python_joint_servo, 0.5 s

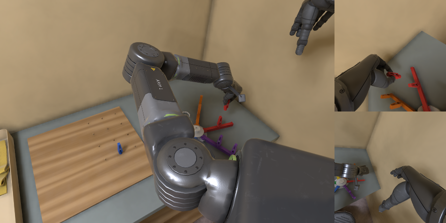R joints 126 9 -83 84 -92 97 -105, 435 45 505, -1 0 -100, 100 0 -1, 96, tips 15 -12 123, 21 106 124, 4 106 125, -13 107 122, -28 104 102. L joints 95 39 -113 90 65 -36 27, 578 160 137, 15 13 -98, -78 62 -4, 0, tips 15 -37 124, 16 -60 125, 7 -45 63, -10 -42 56, -22 -42 51. Torso joints 388. Base. Camera -176 200 741, 69 21 -69, 33 -94 4
right.servo_j([2.199, 0.160, -1.441, 1.468, -1.599, 1.699, -1.837])
right.gripper.move(0.096)
right.move_thumb(0.015, -0.012, 0.123)
right.move_index(0.021, 0.106, 0.124)
right.move_middle(0.004, 0.106, 0.125)
right.move_ring(-0.013, 0.107, 0.122)
right.move_little(-0.028, 0.104, 0.102)
left.servo_j([1.650, 0.679, -1.977, 1.575, 1.128, -0.620, 0.463])
left.gripper.move(0.000)
left.move_thumb(0.015, -0.037, 0.124)
left.move_index(0.016, -0.060, 0.125)
left.move_middle(0.007, -0.045, 0.063)
left.move_ring(-0.010, -0.042, 0.056)
left.move_little(-0.022, -0.042, 0.051)
torso.move(0.388)
base.move(0.000, 0.000, 0.000)

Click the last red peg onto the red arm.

right.servo_j([2.201, 0.158, -1.440, 1.466, -1.597, 1.701, -1.838])
left.servo_j([1.539, 0.571, -1.990, 1.440, 1.262, -0.451, 0.185])
left.move_thumb(0.016, -0.048, 0.121)
left.move_index(0.017, -0.050, 0.121)
left.move_ring(-0.010, -0.042, 0.057)
torso.move(0.387)
